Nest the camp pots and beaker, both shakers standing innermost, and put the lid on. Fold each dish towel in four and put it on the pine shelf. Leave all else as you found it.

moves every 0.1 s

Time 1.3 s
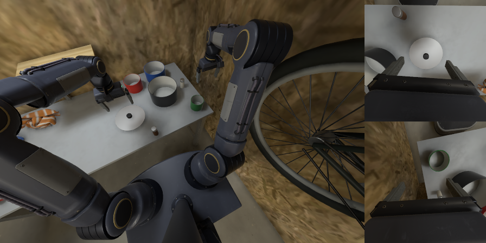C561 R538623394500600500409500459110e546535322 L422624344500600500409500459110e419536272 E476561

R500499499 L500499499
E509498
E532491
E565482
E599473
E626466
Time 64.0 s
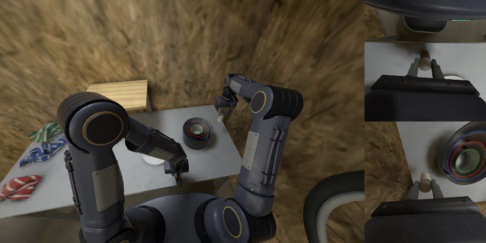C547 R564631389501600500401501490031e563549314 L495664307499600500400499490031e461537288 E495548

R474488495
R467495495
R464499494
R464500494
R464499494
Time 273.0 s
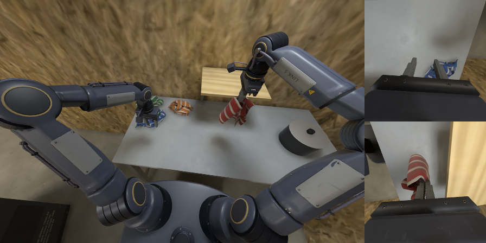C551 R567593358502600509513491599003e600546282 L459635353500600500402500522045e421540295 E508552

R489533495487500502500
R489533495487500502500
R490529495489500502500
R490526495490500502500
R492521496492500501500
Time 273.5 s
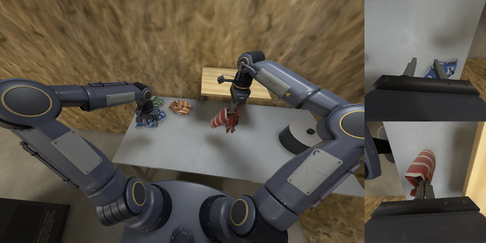C551 R562607356499600490513510599003e600553292 L459635353500600500402500522045e421540295 E508552

R494517497493500501500
R496511498496500501500
R498506498498500501500
R499503498499500500500
hold
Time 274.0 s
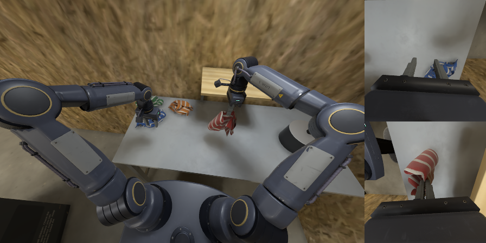C551 R560613355498599483512517598003e600556296 L459635353500600500402500522045e421540295 E508552

hold
hold
hold
hold
hold
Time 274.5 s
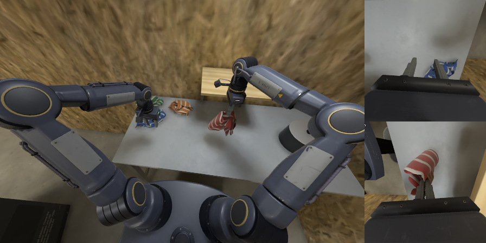C551 R560613355498599483513517598003e600556297 L459635353500600500402500522045e421540295 E508552

hold
hold
hold
hold
hold
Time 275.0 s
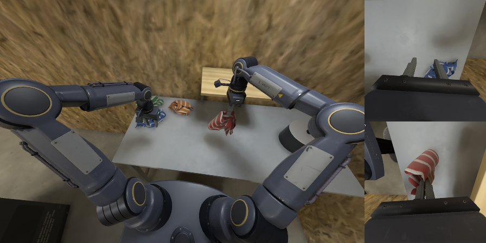C551 R560613355498599483513517598003e600556297 L459635353500600500402500522045e421540295 E508552

hold
hold
hold
hold
hold
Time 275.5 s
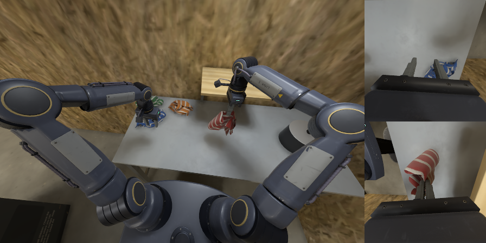C551 R560613355498599483513517598003e600556297 L459635353500600500402500522045e421540295 E508552

hold
hold
hold
hold
hold
hold
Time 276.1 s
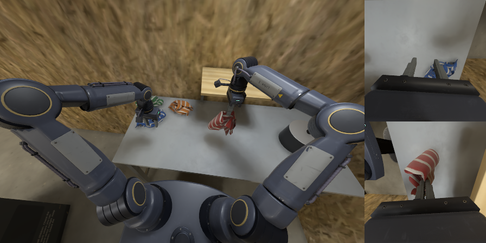C551 R560613355498599483513517598003e600556297 L459635353500600500402500522045e421540295 E508552

hold
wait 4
R500502499500500501500
R501506498501500502500
R503513497503500505500
R504518496505501507500
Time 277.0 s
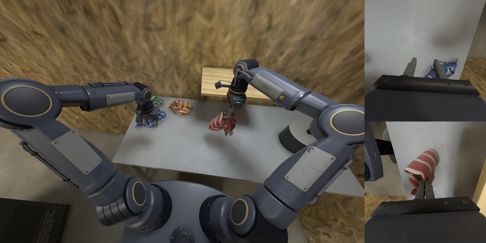C551 R561615355496599484512517598003e602557295 L459635353500600500402500522045e421540295 E508552

R505524495506501508500
R505526495507501509500
R505527495507501510500
R505525495507501510500
R504525495507501509500
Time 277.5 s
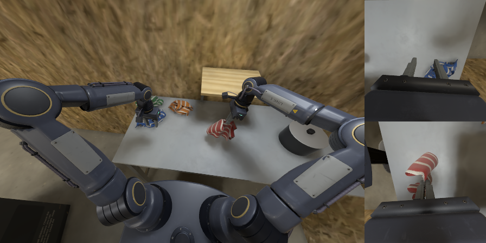C551 R563629353479598496512506599003e612560287 L459635353500600500402500522045e421540295 E508552

R503524496506501508500
R499521496505500506500
R495517497503500505500
R490513497
R487510497
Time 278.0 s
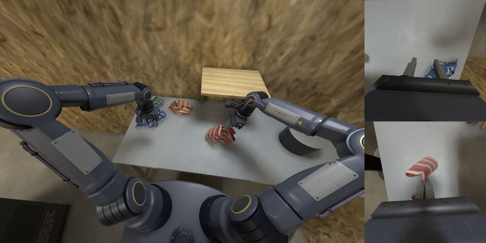C551 R562639352469595503512501599003e617565283 L459635353500600500402500522045e421540295 E508552

R485508497501500500500
R485509497
R485509497
R485509498
R485508497
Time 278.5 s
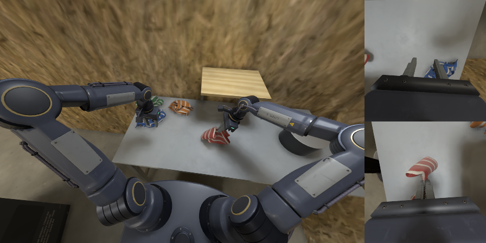C551 R555644351469595504512500599003e616566287 L459635353500600500402500522045e421540295 E508552

R485508497
R487509495501500498500
R488510494502501497500
R490509492503501495500
R491509490504501495500
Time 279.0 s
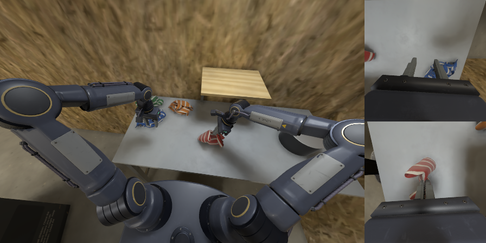C551 R548649348473596506513497599003e613565290 L459635353500600500402500522045e421540295 E508552

R492509490504500494500
R492510489504501494500
R491510489504501494500
R491509489504501494500
R492509490504500494500
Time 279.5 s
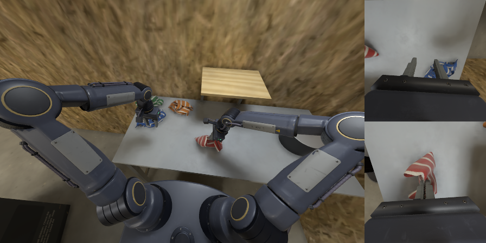C551 R544654344482598513514490599003e607559292 L459635353500600500402500522045e421540295 E508552

R492509490505500494500
R493510489505501494500
R494509489505501494500
R497509488506501494500
R499509488507501495500
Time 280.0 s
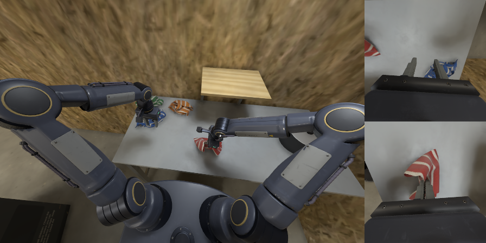C551 R541659339493598521513480597003e599555296 L459635353500600500402500522045e421540295 E508552

R500510487507501495500
R500510487507501495500
R500510487507501494500
R500509487508501495500
R501509486507500496500
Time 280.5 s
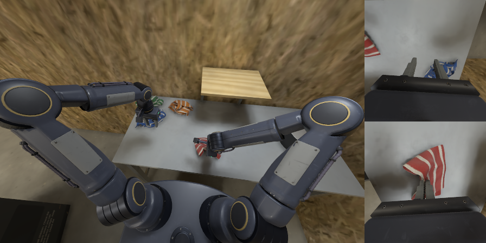C551 R541665332503594534512465593003e593554300 L459635353500600500402500522045e421540295 E508552

R501509486507500497500
R501509486507500498500
R500509487507500499500
R501508487506500499500
R500507488506500499500
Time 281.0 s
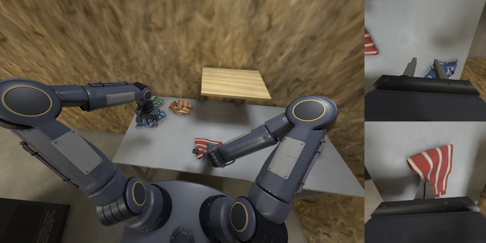C551 R541670326506589545511454588003e590560307 L459635353500600500402500522045e421540295 E508552

R500505491505500500500
R500503494503500500500
hold
hold
hold
hold
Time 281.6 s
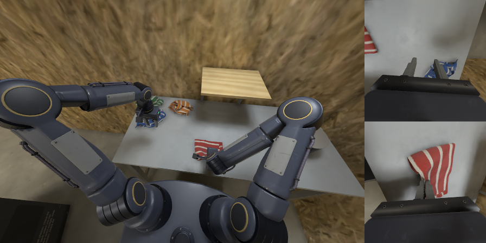C551 R541671324506587549511451586003e589564310 L459635353500600500402500522045e421540295 E508552

hold
R501500500
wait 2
R500500499
hold
R500500499501500500510
R500499499501500500503
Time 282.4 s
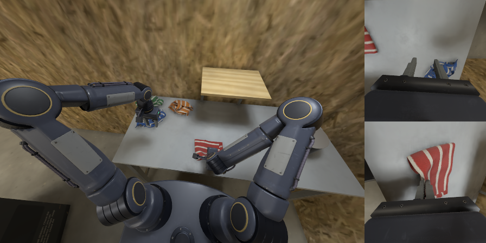C551 R542672324506587549511450586003e589564311 L459635353500600500402500522045e421540295 E508552

R500499498500500500507
hold
R500498498500501500514
R500498498501501500500
R499497497501500500511
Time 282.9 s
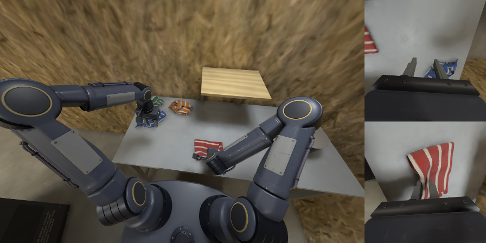C551 R541671323507587550511450586018e589564311 L459635353500600500402500522045e421540295 E508552

R499496496
R499492494500500500504
R499486491
R498481489501500500503
R498480489501502501500
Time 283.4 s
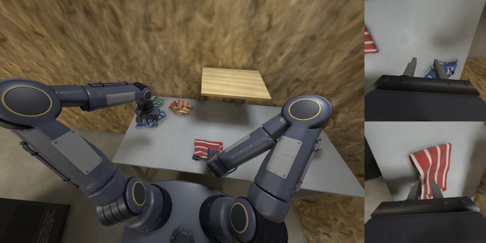C551 R541667321506586550511450586030e588559307 L459635353500600500402500522045e421540295 E508552

R497483492502504503500e501487488
R496489498503508506500
R494496504505512508504
R494499508506514510500
R493499508506514511500
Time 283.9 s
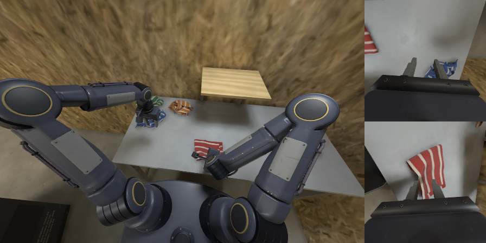C551 R538661320505584555530446579034e588558306 L459635353500600500402500522045e421540295 E508552

R494499507506515511500
R494499508506515511504
R494499508506514510500
R494499508506515510500
R493498508506515510500
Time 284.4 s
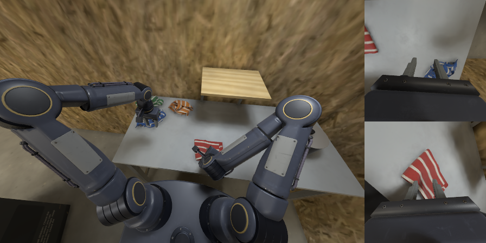C551 R535661324505579562559448562038e586564312 L459635353500600500402500522045e421540295 E508552

R494498508506515511503e496517512
R494499507506514510500e497518513
R495499508507514510500
R494499508507514510500
R494498508507515511504
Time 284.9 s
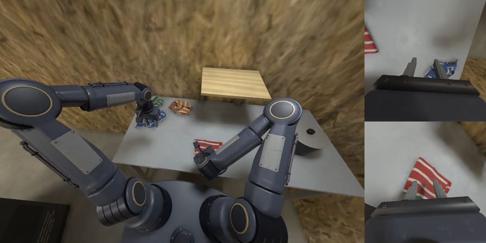C551 R532661329508573568581455539041e584572318 L459635353500600500402500522045e421540295 E508552

R494499507506515511500
R495499507506515511500
R495499508506515510500
R495499507506514510503
R494499507506514510500
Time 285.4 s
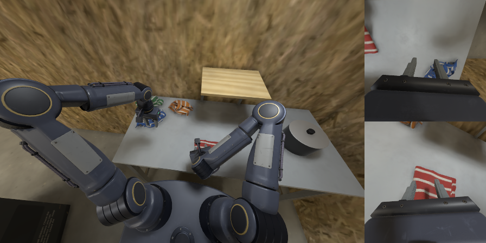C551 R529660333513568573595470511048e579580323 L459635353500600500402500522045e421540295 E508552

R495499507506514510500
R495501509506514510500
R495504509505512509500
R495508509504508506500
R497509508502504503503
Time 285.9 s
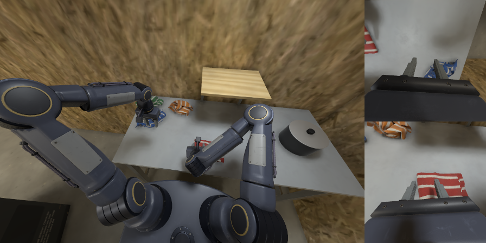C551 R526662338519563575598485488048e575587327 L459635353500600500402500522045e421540295 E508552

R498506505
hold
R500500499
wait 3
R500501499
R500503499
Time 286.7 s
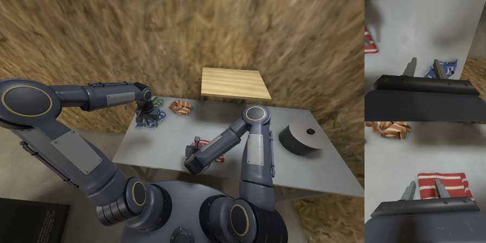C551 R526664339519563575598486487051e575589327 L459635353500600500402500522045e421540295 E508552

R499505499
R499505500
R499505500
R500505499
R499506499
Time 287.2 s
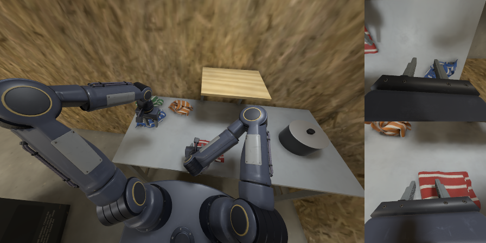C551 R525667339519563575598486487051e573591328 L459635353500600500402500522045e421540295 E508552

R499505499
R499505499
R500505499
R500506499
R500506499
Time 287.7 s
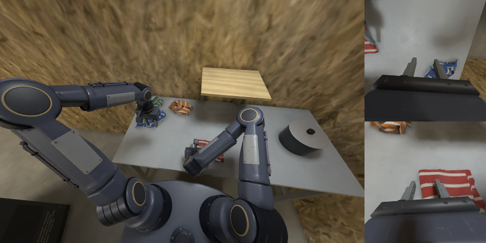C551 R525670339519563575598486487051e572593329 L459635353500600500402500522045e421540295 E508552

R500505499
R500505500
R500506500
R500506499
R500505498
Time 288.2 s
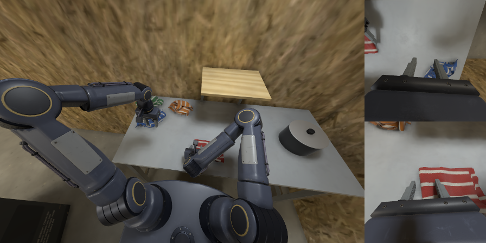C551 R525673340519563575598486487051e571596329 L459635353500600500402500522045e421540295 E508552

R500505499
R501505499
R501505499
R500499499
R501499499
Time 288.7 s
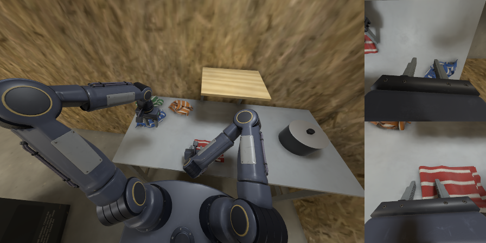C551 R524675340518563576598487487051e571597330 L459635353500600500402500522045e421540295 E508552

hold
R501500499
hold
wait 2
R501500499499500500495
R501501499
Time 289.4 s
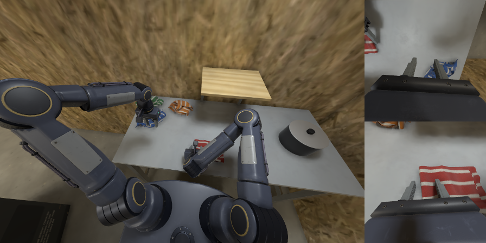C551 R525674340519564575598486487051e571597330 L459635353500600500402500522045e421540295 E508552

hold
hold
R501501499500500499493
hold
hold
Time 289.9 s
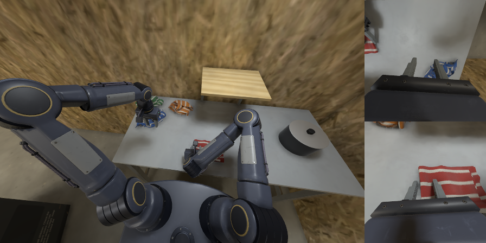C551 R525675340519564575598486487039e571597330 L459635353500600500402500522045e421540295 E508552

hold
R501500499500500500493
hold
R501500499
hold
R501500499500500500493
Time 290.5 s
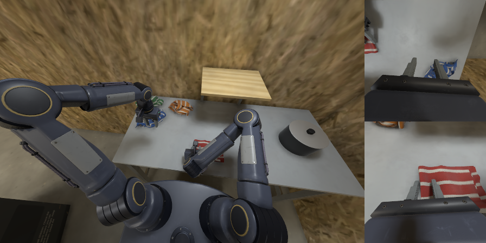C551 R525675339519564575598486487032e571597330 L459635353500600500402500522045e421540295 E508552

hold
R500500500
hold
hold
hold
R500500499500500500491
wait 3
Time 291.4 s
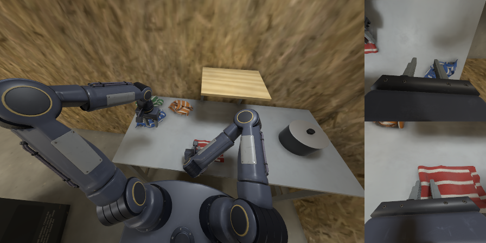C551 R525675339519564575598486487017e571597330 L459635353500600500402500522045e421540295 E508552

hold
hold
R501500500500500500494
hold
hold
R500500499
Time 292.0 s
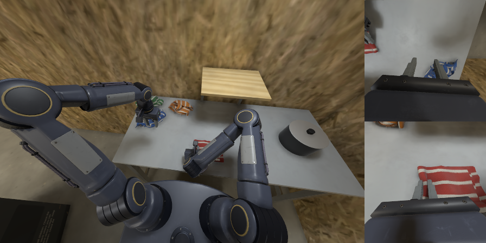C551 R525675340519564575598486487012e571597330 L459635353500600500402500522045e421540295 E508552

R500500499500500500494
hold
hold
hold
R501501499500500500495
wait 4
R501500499
hold
hold
R501499500
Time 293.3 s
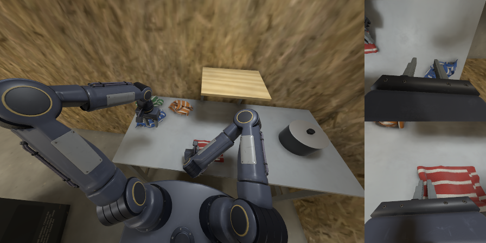C551 R525675339519564575598486488010e571597330 L459635353500600500402500522045e421540295 E508552

R502496499500500501500
R503491499500500502500
R504487499501500503500
R504484499501500504500
R504483499501500504500
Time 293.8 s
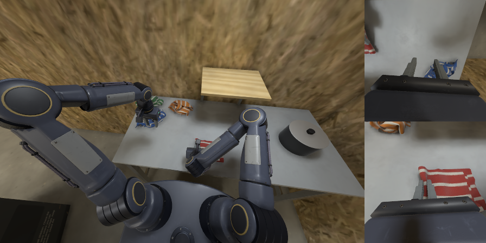C551 R526670339516564575599489487010e575593328 L459635353500600500402500522045e421540295 E508552

R506482499500500503500
R507482499501500503500
R509480498501500503500
R510479498502500503500
R512479498
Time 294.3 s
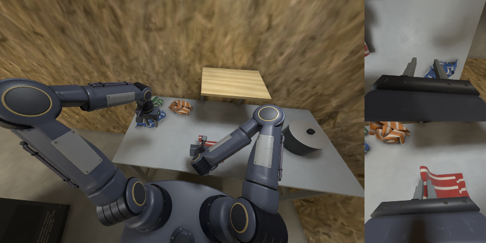C551 R530660339513564576599495487010e583585324 L459635353500600500402500522045e421540295 E508552

R512479497501500502500
R512479497501500502500
R512479498502500502500
R512478498
R512478498502500502500
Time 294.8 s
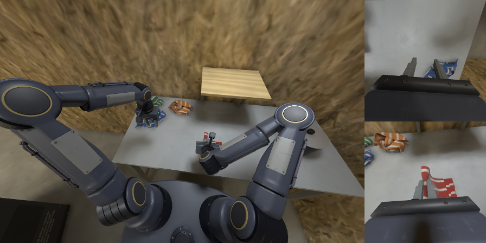C551 R536649338511562577599499488010e593574315 L459635353500600500402500522045e421540295 E508552

R513477498
R514477499501500501500
R515475499502500500500e521477467
R515474500e520477463
R515474500502500500500
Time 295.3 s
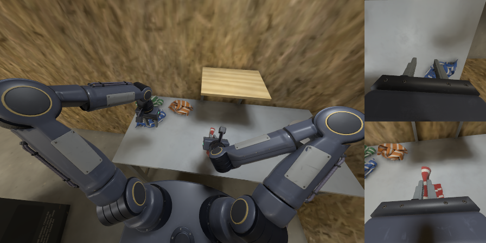C551 R543637338510561579599500488010e603562299 L459635353500600500402500522045e421540295 E508552

R516474500
R516474500502500500500
R515474500
R514475500502500500500
R514478499e500480454
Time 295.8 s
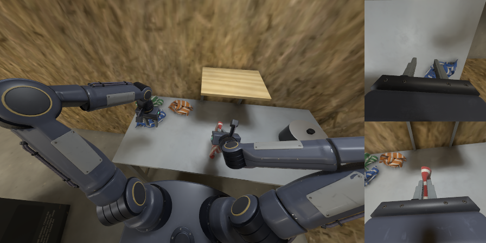C551 R551624339510558581599500488010e608548274 L459635353500600500402500522045e421540295 E508552

R510484499e499487466
R506489500501500500500
hold
hold
R500499499
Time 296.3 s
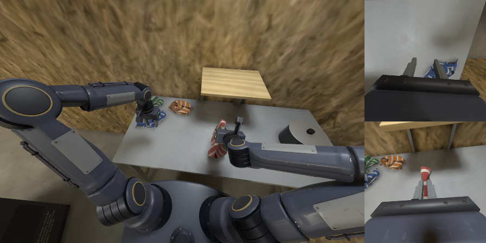C551 R553621339510558581599500488010e607544264 L459635353500600500402500522045e421540295 E508552

hold
hold
hold
hold
hold
